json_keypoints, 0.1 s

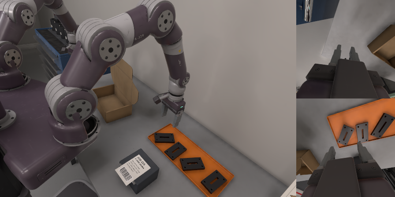R 437 -327 143, -1 0 -100, -36 -93 0, 72. L 480 355 162, -3 -1 -100, 1 -100 0, 30. Base. Camera -141 -523 683, 71 39 -59, 54 -83 9
{"right": {"points": [437.5, -327.6, 263.1, 453.2, -284.3, 143.1, 420.4, -370.3, 143.1]}, "left": {"points": [483.4, 355.6, 281.7, 480.3, 330.1, 161.9, 479.8, 379.8, 161.7]}, "base": [0.0, 0.0, 0.000]}

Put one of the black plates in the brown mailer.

{"right": {"points": [435.5, -326.7, 255.9, 457.8, -286.1, 136.0, 412.7, -366.2, 135.8]}}
